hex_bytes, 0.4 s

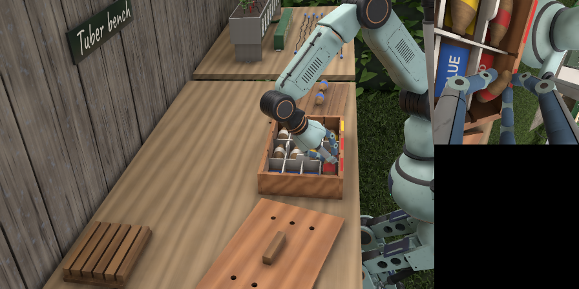R 262 751 1177, 60 78 18, 76 -50 -41, 22, tips 0 -24 148, 10 9 147, -15 11 147. Base. Camera 846, -4 50 86, 100 9 0

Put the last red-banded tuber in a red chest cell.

7A37948958297AC7C6F3E800800800800800800800800800800800800
